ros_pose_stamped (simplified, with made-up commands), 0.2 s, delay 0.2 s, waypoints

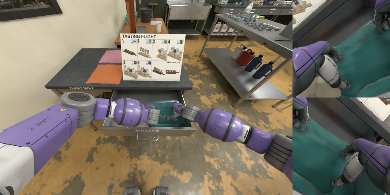R 503 -192 731, 1 1 -100, 100 6 1, 69, tips 15 4 125, 21 89 125, 4 89 125, -13 89 121. L 493 -35 731, 1 -1 -100, -100 -7 -1, 69, tips 15 -5 124, 21 -89 125, 4 -89 125, -13 -90 121. Base. Head 0 50. Camera 155 0 1330, 64 0 -76, 0 -100 0
right_pose: {position: {x: 0.5030, y: -0.1922, z: 0.7307}, orientation: {x: 0.685, y: 0.728, z: 0.006, w: 0.002}}
right_gripper: {position: 0.0694}
right_thumb: {thumb_x: 0.0148, thumb_y: 0.0044, thumb_z: 0.1245}
right_index: {index_x: 0.0211, index_y: 0.0887, index_z: 0.1255}
right_middle: {middle_x: 0.0038, middle_y: 0.0889, middle_z: 0.1253}
right_ring: {ring_x: -0.0126, ring_y: 0.0889, ring_z: 0.1212}
left_pose: {position: {x: 0.4933, y: -0.0351, z: 0.7307}, orientation: {x: -0.731, y: 0.683, z: -0.008, w: 0.003}}
left_gripper: {position: 0.0689}
left_thumb: {thumb_x: 0.0148, thumb_y: -0.0050, thumb_z: 0.1241}
left_index: {index_x: 0.0211, index_y: -0.0886, index_z: 0.1254}
left_middle: {middle_x: 0.0041, middle_y: -0.0893, middle_z: 0.1251}
left_ring: {ring_x: -0.0127, ring_y: -0.0896, ring_z: 0.1214}
base: {forward: 0.0000, left: 0.0000, turn_left: 0.000}
head: {pan: -0.001, tilt: 0.871}

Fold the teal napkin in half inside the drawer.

right_pose: {position: {x: 0.5026, y: -0.1924, z: 0.7284}, orientation: {x: 0.685, y: 0.728, z: 0.007, w: 0.003}}
right_gripper: {position: 0.0598}
right_thumb: {thumb_x: 0.0148, thumb_y: 0.0084, thumb_z: 0.1245}
right_index: {index_x: 0.0211, index_y: 0.0827, index_z: 0.1255}
right_middle: {middle_x: 0.0038, middle_y: 0.0828, middle_z: 0.1253}
right_ring: {ring_x: -0.0126, ring_y: 0.0829, ring_z: 0.1212}
left_pose: {position: {x: 0.4932, y: -0.0350, z: 0.7288}, orientation: {x: -0.728, y: 0.685, z: -0.008, w: 0.004}}
left_gripper: {position: 0.0570}
left_thumb: {thumb_x: 0.0147, thumb_y: -0.0100, thumb_z: 0.1241}
left_index: {index_x: 0.0211, index_y: -0.0820, index_z: 0.1254}
left_middle: {middle_x: 0.0041, middle_y: -0.0829, middle_z: 0.1251}
left_ring: {ring_x: -0.0127, ring_y: -0.0832, ring_z: 0.1214}
base: {forward: 0.0000, left: -0.0003, turn_left: 0.000}
